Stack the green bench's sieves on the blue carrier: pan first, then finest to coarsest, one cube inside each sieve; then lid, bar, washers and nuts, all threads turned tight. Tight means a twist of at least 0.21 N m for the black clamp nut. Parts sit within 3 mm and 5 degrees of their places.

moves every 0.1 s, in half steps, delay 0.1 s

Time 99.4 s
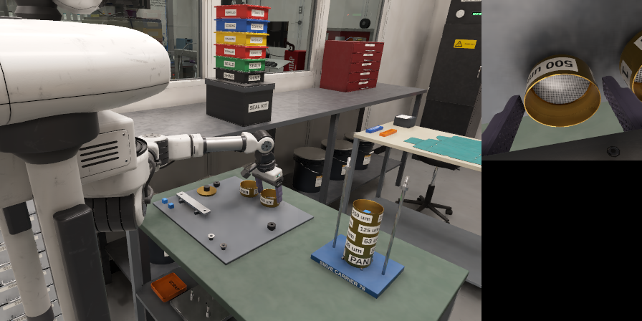C522 R530642517519597518432500573084e437582469

hold
R500500500
R500500500500500500483
hold
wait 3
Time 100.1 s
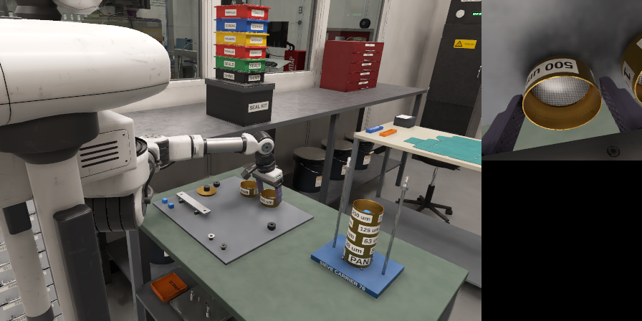C522 R530642517519597518432500573077e437582469

hold
R500496500
R500474500
R501448499
R502430493
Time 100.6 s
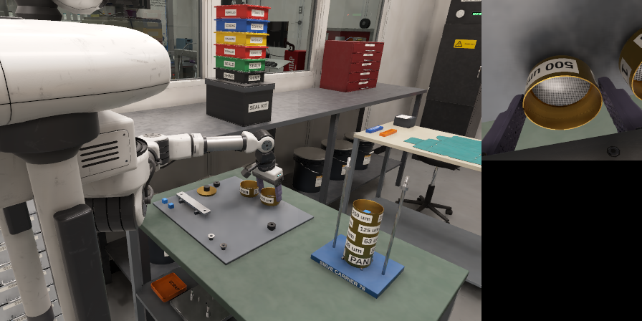C522 R530639517519597518432500573076e437581469

R505428482
R512438457
R519450434
R526458415
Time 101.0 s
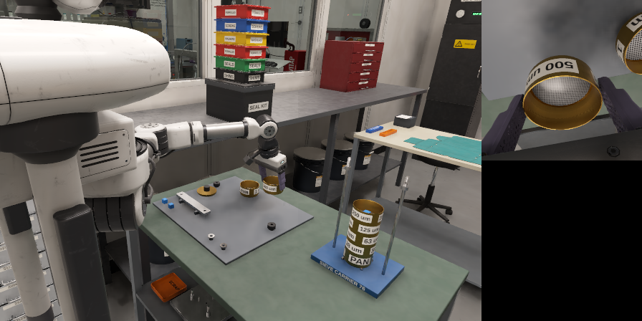C522 R532625511519597518432500573076e436574469

R529458407
R529456401e517480501
R529456401
R529458401
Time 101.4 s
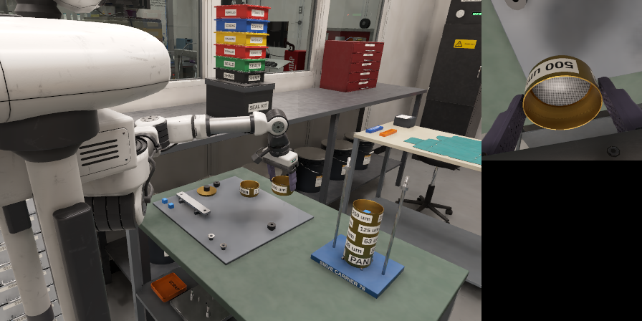C522 R538616492519596518432500573076e437569469

R529458401499500501500
R531456402
R531458402
R529458401
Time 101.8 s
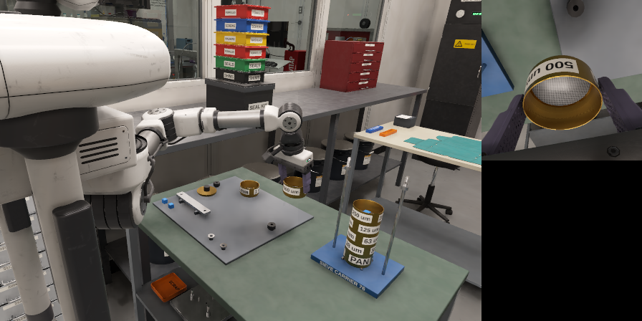C522 R544607472519597518432500573076e443563469

R529456401
R531454402
R531458402
R533460403500500500500e566474481
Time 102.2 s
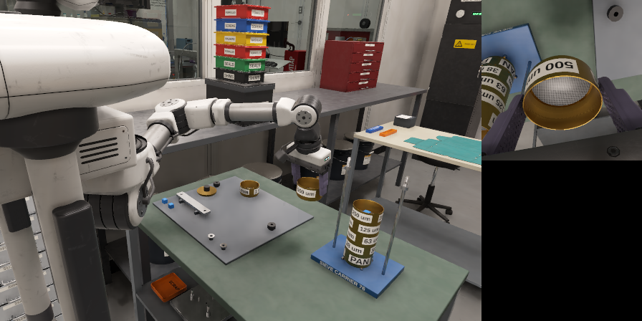C522 R551598451519597518432500573076e453556467

R542462406
R558472415
R576480429
R585492451
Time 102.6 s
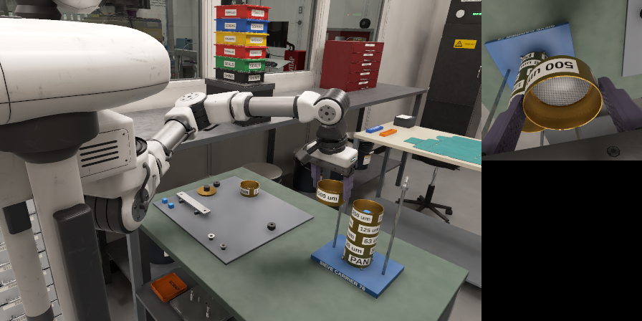C522 R561592433518597518432500573076e468551462

R586496476
R577498508
R568498530
R550504538
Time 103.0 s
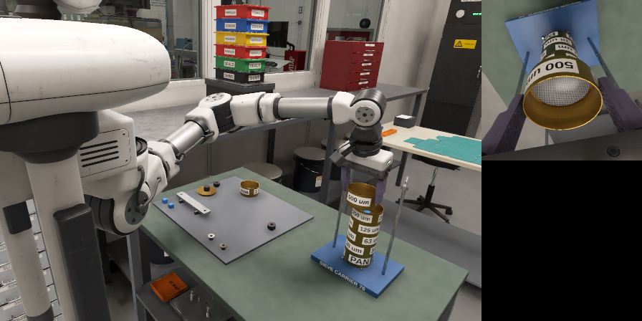C522 R578591430518597517432500573076e485549455

R535510530
R519516521
R507518510
R501512504
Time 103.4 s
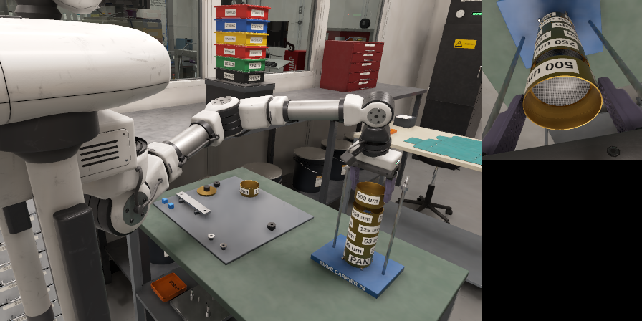C522 R585593435518597517432500573076e489551453

hold
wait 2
R500502500
R500506500
R500510497
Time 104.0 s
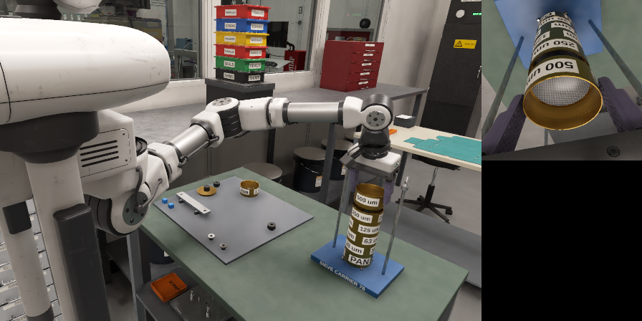C522 R585594435518597517432500573076e489552453

R499512499501500499500
R500512500
R499512501
R500510500
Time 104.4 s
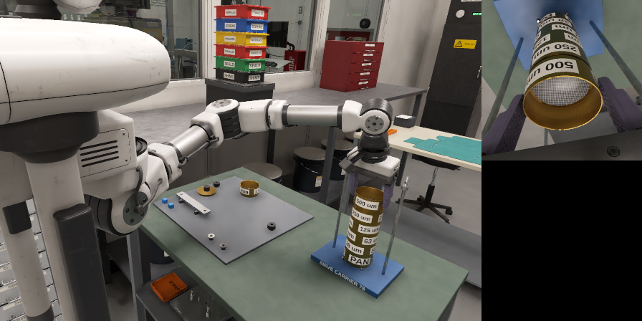C522 R585597435519596518432500573076e489553454

R500506500
hold
hold
R500504500500500500510
R500504500500500500508
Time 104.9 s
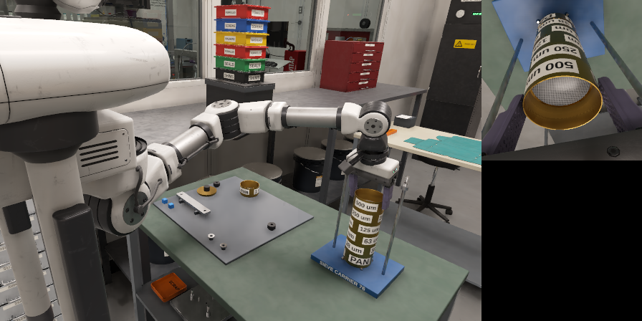C522 R585598435519597518432500573076e489553454

hold
hold
hold
hold
R493496493
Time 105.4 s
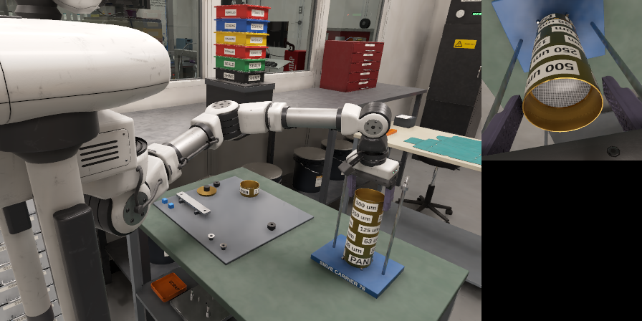C522 R585599435519597518432500573084e489553454

R478490479
R459488464
R442492453
R426502457500494503500e464498519
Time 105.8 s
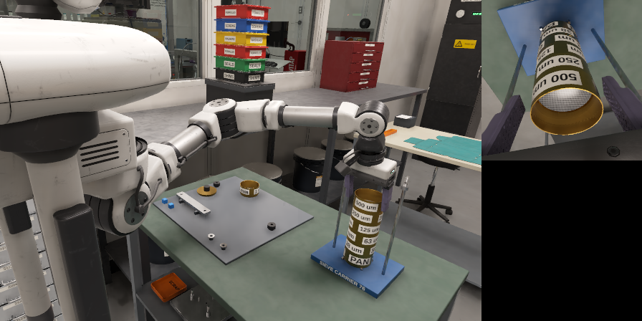C522 R581597431519596518432500573084e486552455

R412510471500486503500e452500524
R403518494499478501500e436504531
R394522514500472500500e420502534
R392524533499468501500e413506532
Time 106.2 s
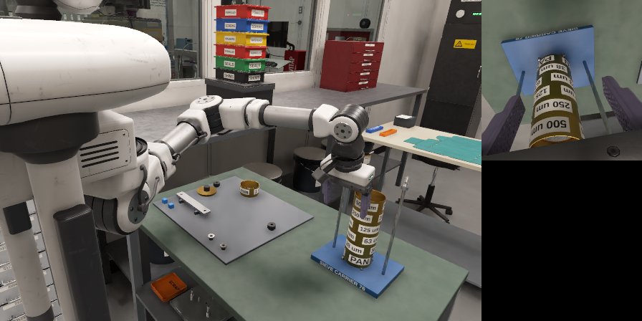C522 R564598425518596520426500567084e476552460

R394526544499466501500e409508528
R400526553499466501500e404512525
R403526560499466501500e401512519
R406526566500464503500e400514515
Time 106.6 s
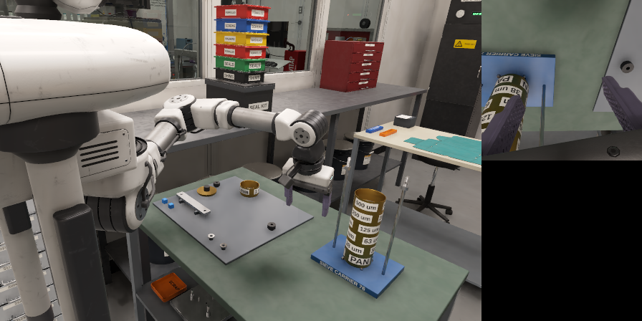C522 R542603432513596523412501548084e457553466

R407526567500464503500
R407524565500466500500
R407524565500468500500
R407524565501466501500
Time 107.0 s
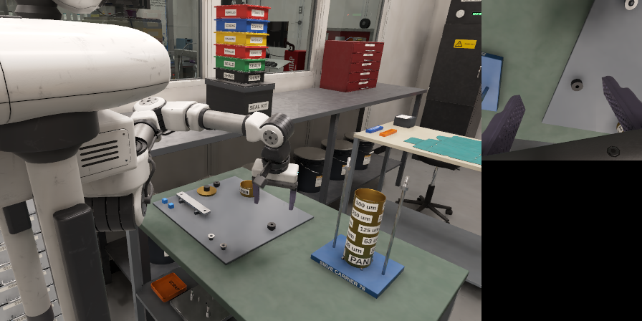C522 R522609446507597525403501525084e436556467

R409524563500466503500
R409524563499466501500e405522478
R409524563500466500500
R409524563500466500500
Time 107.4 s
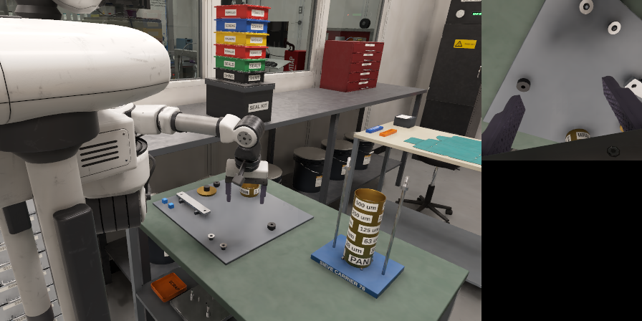C522 R503614459500597525400500501084e415560464

R409524563500468500500
R409524563500468500500
R409524563501466501500
R409524563501466501500e434516460
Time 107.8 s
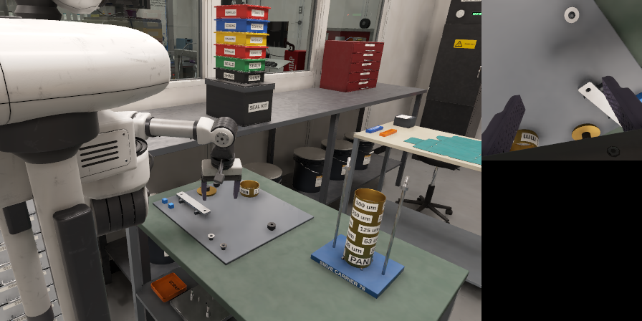C522 R484619472495597525403501477084e396563456

R409524563500466500500e443518460
R409524563500466500500e450518462
R409524563501466501500
R412524563501468501500
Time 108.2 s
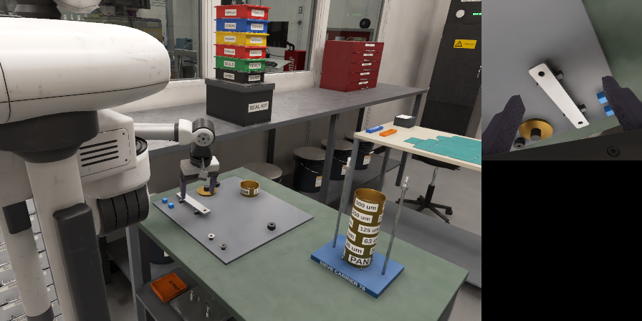C522 R464624485489597522411500454084e384566448

R413526562500468500500
R425528554500474500500
R447532537500482500500
R471526521501490501500
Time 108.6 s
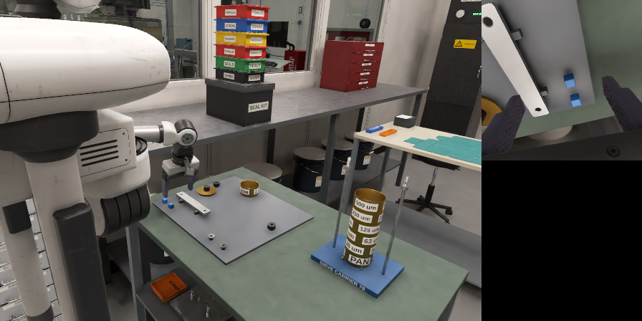C522 R446630498484597519423500436084e377569441

R488514511
hold
R501500499
hold
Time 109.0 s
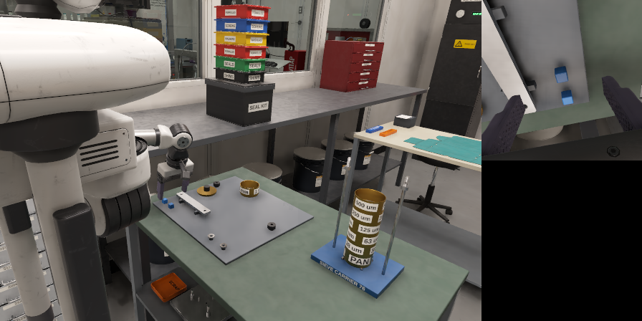C522 R442633500482597519426500432084e377570441

R500504500500500500460
R497514503500500500460
R496522504500500500460e496520498
R496526504500500500460
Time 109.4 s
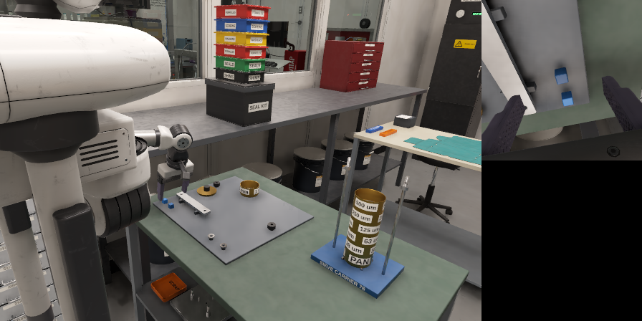C522 R442634500482597519426500432080e377571441

R496526504500500500460
R497526506
R497526506
R496526504
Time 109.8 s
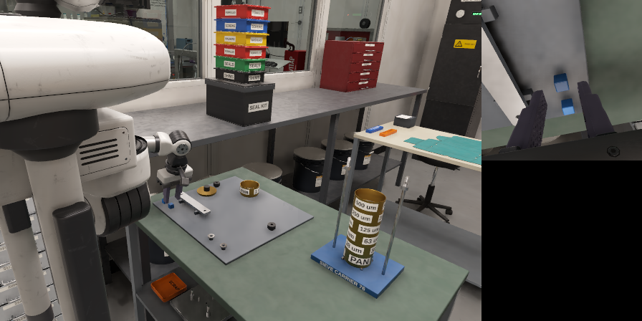C522 R441640501482597519426500432027e376574441

R494524505
R494524505
R496520504
R500510503
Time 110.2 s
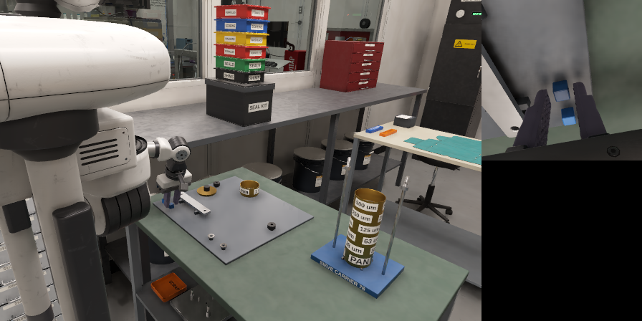C522 R440645502482597519426500432026e376577441

R501502501
hold
hold
R500500500500500500486
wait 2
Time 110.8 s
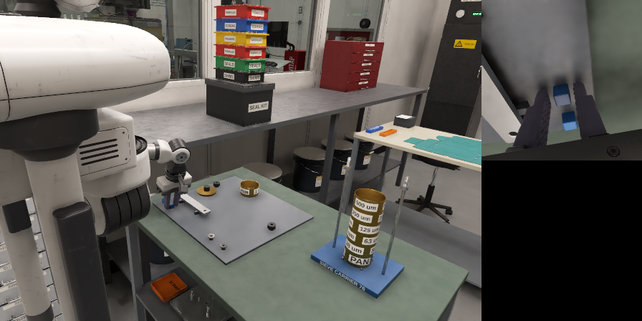C522 R440646503482597519426500432026e377577441

hold
hold
hold
R500488500
R501464499
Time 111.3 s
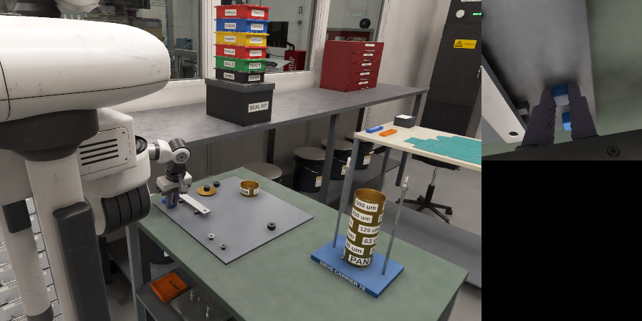C522 R440646503482597519426500432015e377577441

R509446495500504500500
R522444486500508500500
R541452474500514500500
R566460459500522500500e519484518
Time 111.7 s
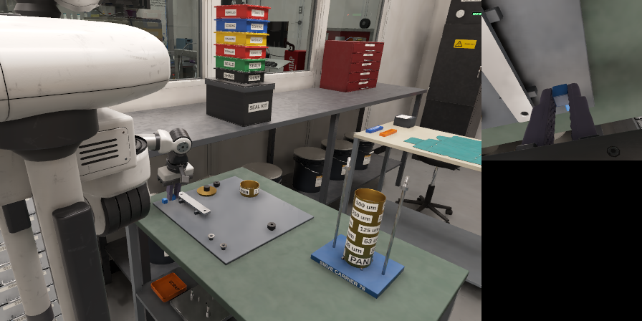C522 R443636501483597520424500435015e377572441

R583464449500528500500e530490527
R591466445500532500500
R593466445499532499500
R592466444497532500500
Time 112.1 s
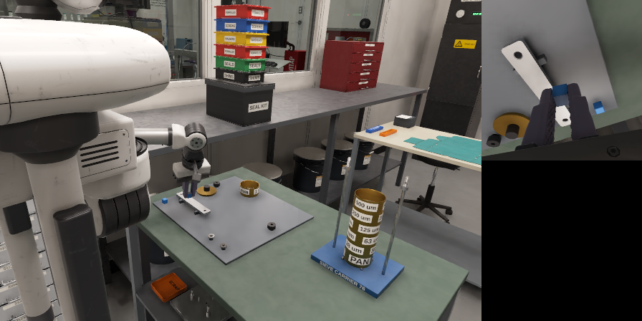C522 R461628491488596523412500452015e382569446

R594466443499532501500
R595466444500532500500
R594468443500532500500e566488540
R592466444499532499500
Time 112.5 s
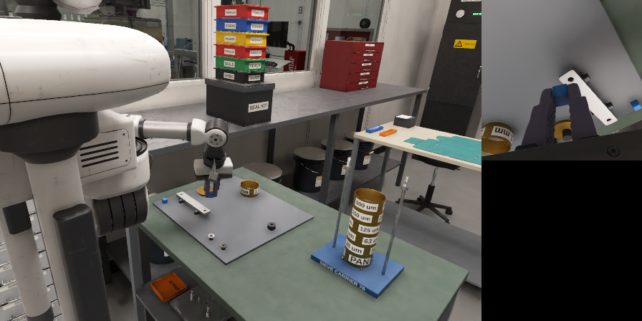C522 R481621479493597525404500473015e393564454

R594466443499532499500
R595466444500532500500
R595466444500532500500
R594466443500532500500
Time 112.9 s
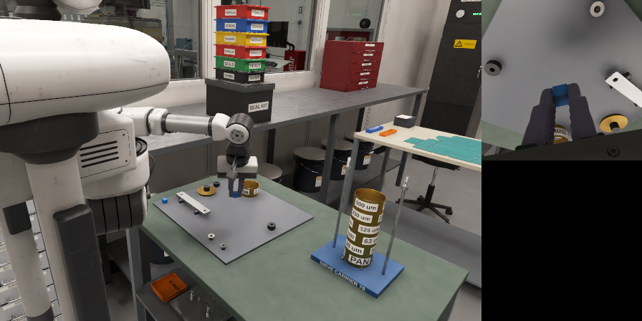C522 R500614467499597526400500496015e409561462

R594464443499532499500
R594466443499532499500
R594466443500532500500e594486512
R595466444501532499500
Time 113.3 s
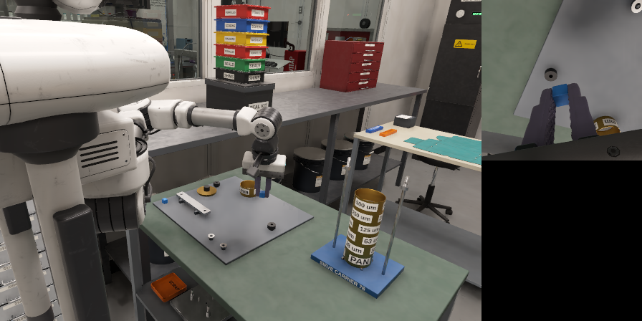C522 R520607455505597525402500519015e428556466

R595466444500532500500
R594466443500532500500
R594464443499532499500
R595464444500532497500
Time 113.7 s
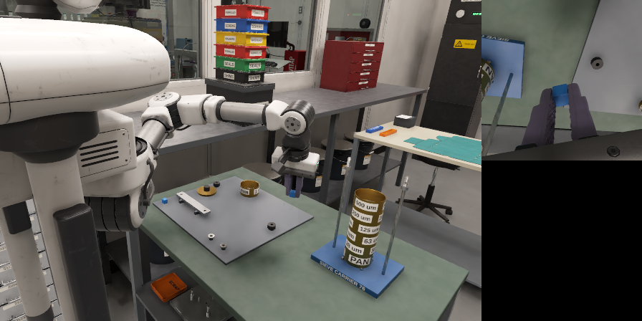C522 R540599444510597523409499541015e449552466

R596464445500532497500
R598464447501532499500
R597466450500532500500
R597470458500530500500
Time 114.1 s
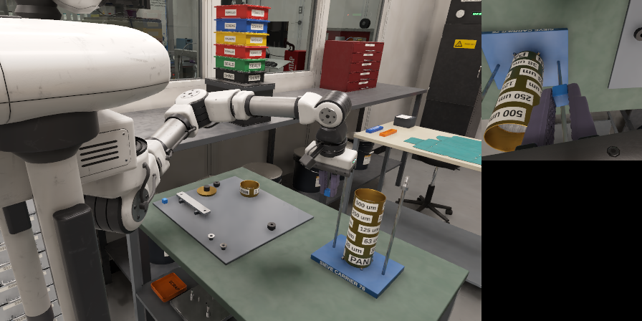C522 R560592433515597520421500561015e469549462

R592476476500524497500
R581488503500516497500
R567500523500508497500
R555512537
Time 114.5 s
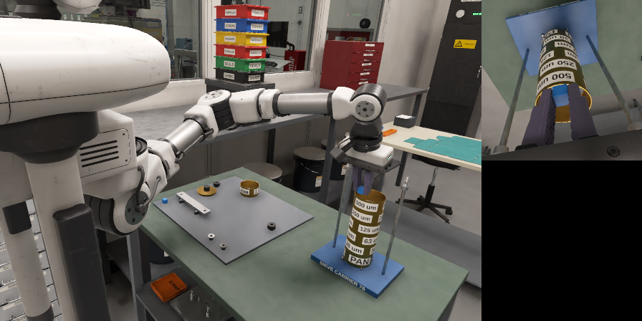C522 R578588429518597517431500573015e484547455

R542524535
R523538522500500500500
R509544510
R501538504
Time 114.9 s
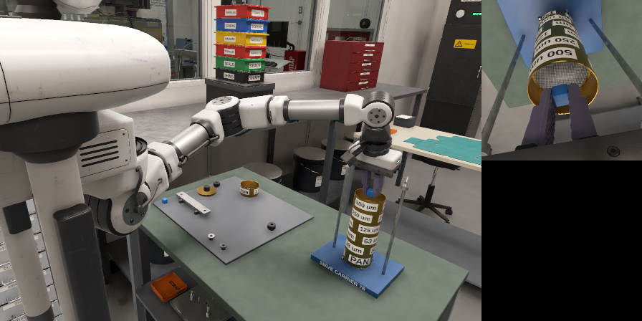C522 R585594435519597517432500573015e489550453

R499530501
R499524501
R500518500e498514504
Re500512503
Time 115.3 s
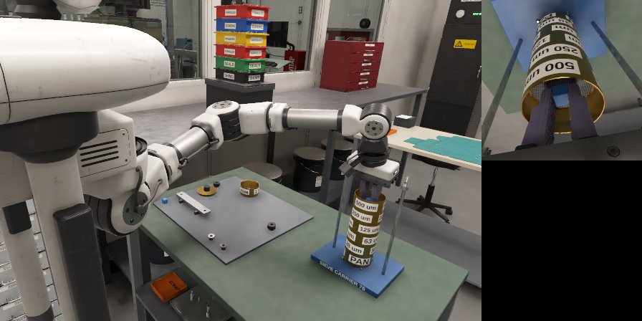C522 R585600435519597517432500573015e489554454

hold
hold
R500500500500500500513
hold
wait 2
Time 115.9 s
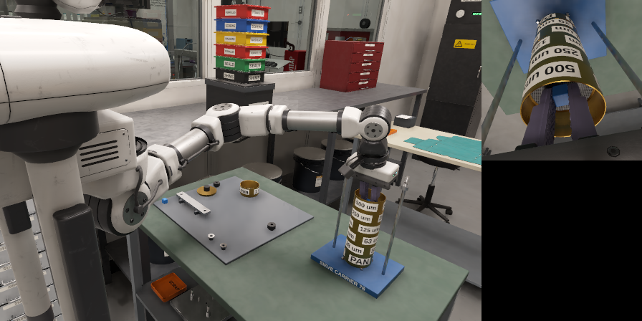C522 R585601435519597517432500573015e489555454

hold
hold
R500490500
R500468500
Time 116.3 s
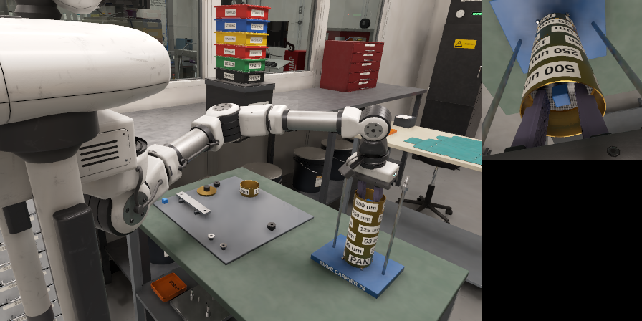C522 R585601435519597517432500573028e489555454

R499450499
R495446494
R484458485
R469476471
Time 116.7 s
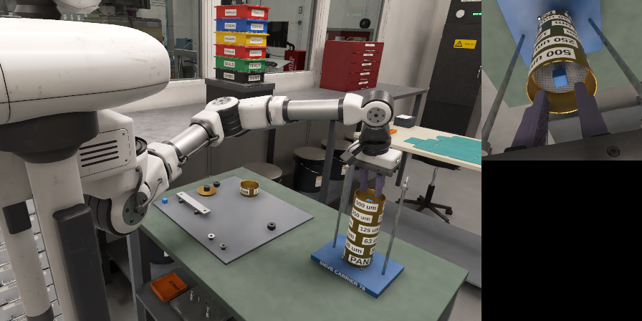C522 R584591435519597517432500573028e489551453

R451494466
R438504470
R428510489500498500500
R417518516
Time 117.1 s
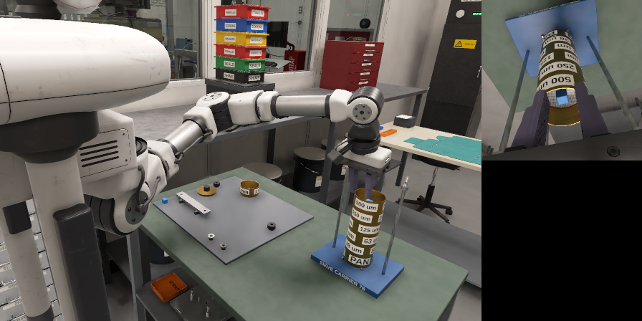C522 R574590428519597518432500573028e484549455

R413524541499496501500
R418528561500494503500
R428528576500494503500e413526532
R439528587499496501500e416530527
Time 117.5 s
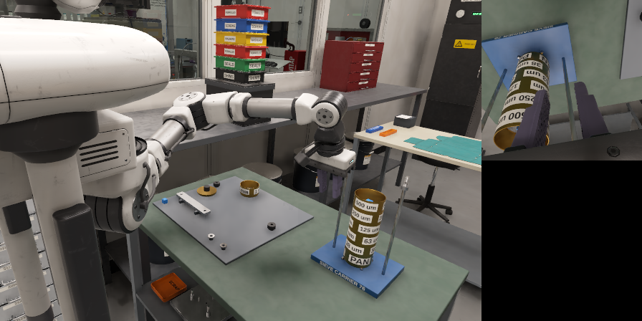C522 R557594437519596519429500571028e467550463

R447528594499494501500e422530521
R450528597
R453526597500496500500
R453526597500494500500
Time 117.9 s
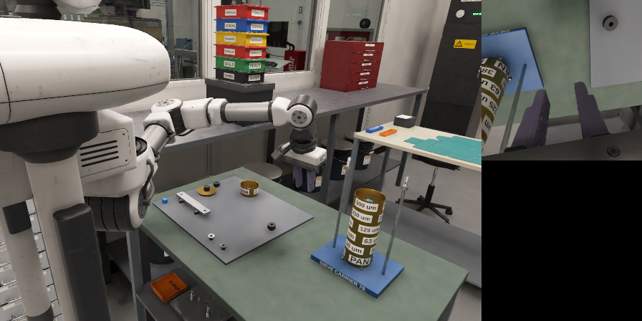C522 R545600457518597518427500569028e450557467

R453526597500494500500
R453526597500494500500
R453526597
R453526594503496500500
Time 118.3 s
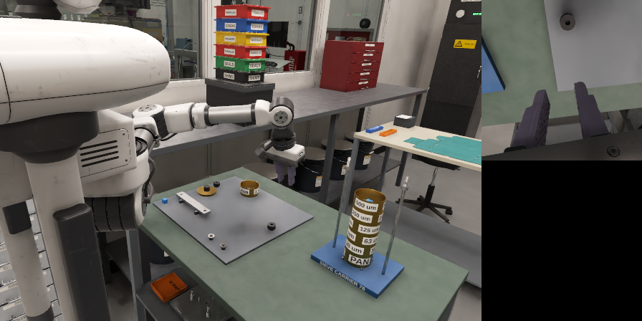C522 R535605477517597519425501566028e437561468

R454526595503494500500
R453526597500494500500e466526498
R453526597500494500500
R453524597
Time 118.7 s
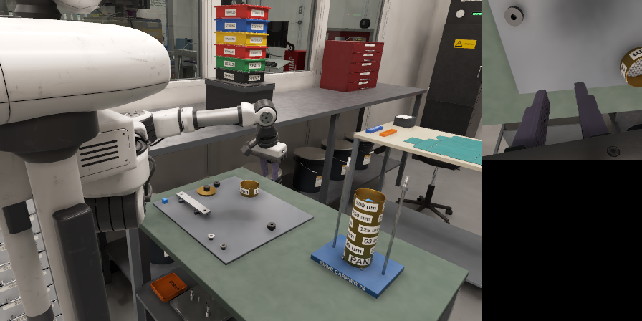C522 R525611497516597519422500563028e428565468

R453524597501496499500
R453526597500494500500
R454526595500494500500
R456528591
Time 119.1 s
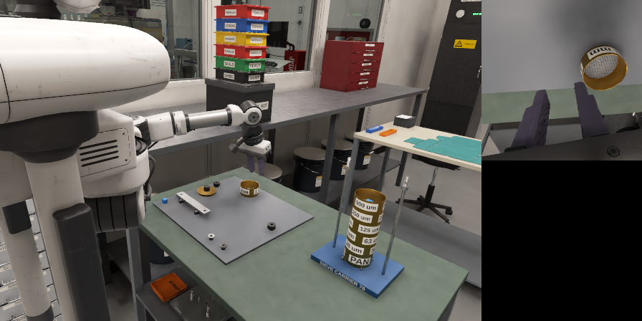C522 R514617517516597520420500560028e424569467

R465530577503496500500
R479532554
R491526532
R496514514
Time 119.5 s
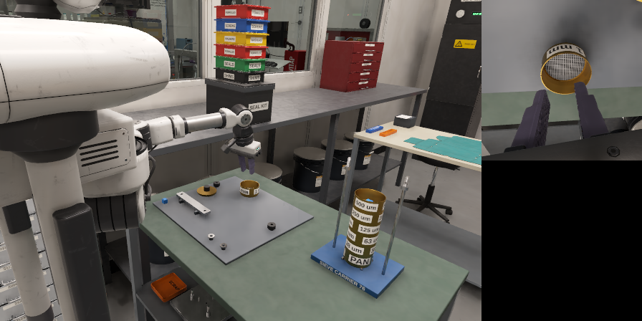C522 R508623531515597521419500559028e425572467

hold
hold
hold
R501510501500500500540
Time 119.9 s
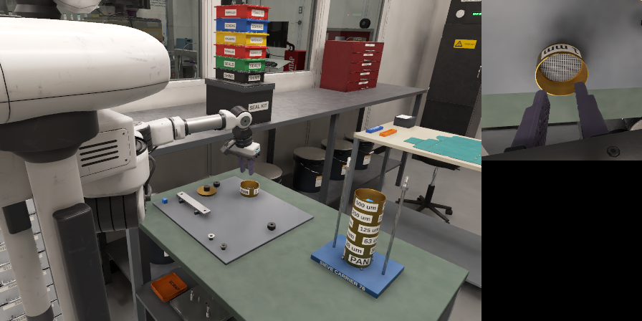C522 R508624532515597521419500559028e425573468

R503520503500500500540
R504526504499500499540
R504526504500500500540
R504526504500500500540
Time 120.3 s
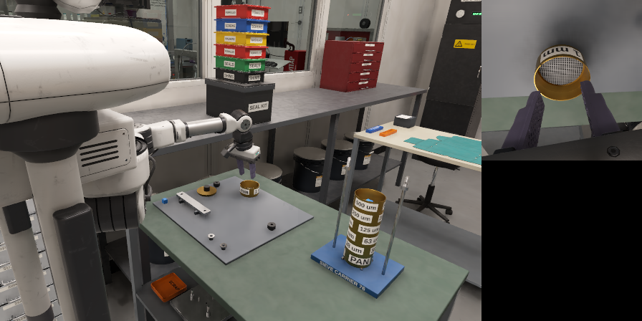C522 R508628532515597521419500559048e425575468

R504526504500498500530
R504524504
R504524504
R504524504
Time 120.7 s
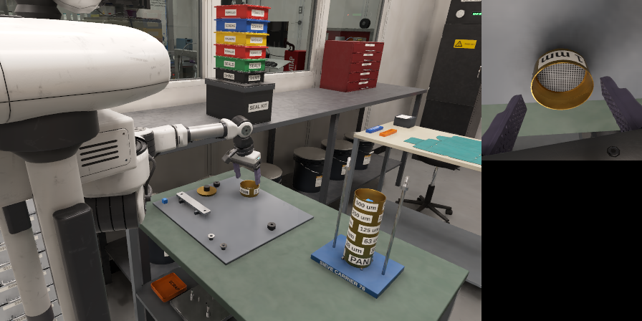C522 R509633533515597521418500558085e427577468

R504524504
R505526506
R504526507
R503524506
